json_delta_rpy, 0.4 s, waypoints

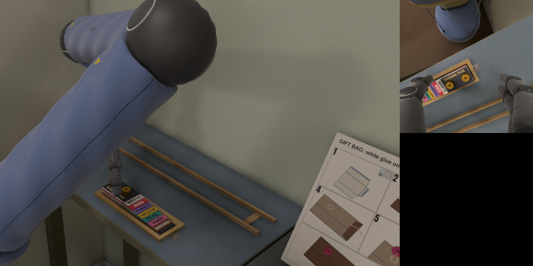R 476 7 78, 1 0 -100, 26 96 0, 145, tips 0 -85 177, 15 82 179, -15 82 178. Base. Camera 90 -1007 775, 46 74 -48, 86 -51 4

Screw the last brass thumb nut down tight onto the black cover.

{"arm": {"position": {"x": -0.1, "y": -0.4, "z": -0.1}, "rotation": {"roll": -0.2, "pitch": 0.3, "yaw": 41.3}, "grip": 0.77, "thumb": {"thumb_x": 0.0, "thumb_y": 12.5, "thumb_z": 0.0}, "index": {"index_x": 0.0, "index_y": -17.8, "index_z": 0.0}, "middle": {"middle_x": 0.0, "middle_y": -18.0, "middle_z": -0.1}}}
